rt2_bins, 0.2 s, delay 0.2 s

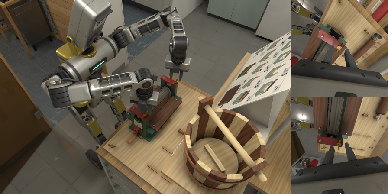R 457 -48 1139, 0 0 -100, 90 44 0, 34. L 446 201 1137, 0 1 -100, 91 42 0, 34. Base. Camera 819 -457 1932, -41 47 -79, 77 64 -2

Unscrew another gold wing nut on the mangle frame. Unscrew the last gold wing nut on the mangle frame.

0 128 128 128 128 128 128 176 128 128 128 128 128 128 176 128 128 128
